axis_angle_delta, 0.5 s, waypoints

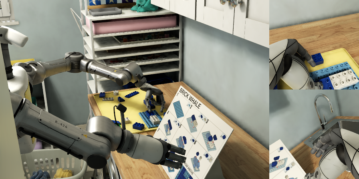R 534 -514 245, 67 47 -57, 57 -82 0, 49, tips 13 18 134, 25 83 135, 7 84 136, -11 84 131. L 714 197 44, -9 -48 -87, -99 -4 12, 26, tips 14 -21 134, 17 -80 136, 7 -47 80, -11 -44 71. Base. Camera 220 -1362 796, 22 90 -36, 97 -25 -4

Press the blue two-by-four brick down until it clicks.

right position: 0.3 0.0 -0.1; rotation: -0.49 0.87 -0.09 0.2; gripper: 4.9; thumb: 0.0 0.0 0.0; index: 0.0 0.0 0.0; middle: 0.0 0.0 -0.1; ring: 0.0 0.1 0.0
left position: 0.0 0.1 -0.8; rotation: 0.85 -0.49 0.18 0.4; gripper: 2.6; thumb: 0.0 0.0 0.1; index: 0.0 0.0 0.0; middle: 0.0 0.0 0.0; ring: 0.0 0.0 0.0
base: 0.0 0.0 0.0
